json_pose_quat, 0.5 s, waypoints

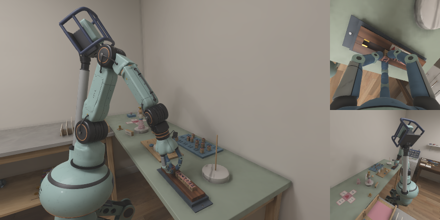R 246 -326 57, 24 -10 -97, -1 -99 10, 14, tips 0 -13 145, 14 7 146, -14 8 146. Base. Camera -83 -887 458, 46 86 -22, 88 -47 -2
{"arm": {"position": [0.246, -0.326, 0.057], "rotation": [0.051, 0.992, 0.002, 0.119], "gripper": 0.014, "thumb": [0.000, -0.013, 0.145], "index": [0.014, 0.007, 0.146], "middle": [-0.014, 0.008, 0.146]}, "base": [0.000, 0.000, 0.000]}

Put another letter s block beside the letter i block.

{"arm": {"position": [0.254, -0.327, 0.048], "rotation": [0.049, 0.999, 0.009, -0.005], "gripper": 0.000, "thumb": [0.000, -0.013, 0.144], "index": [0.011, 0.006, 0.145], "middle": [-0.011, 0.006, 0.145]}}
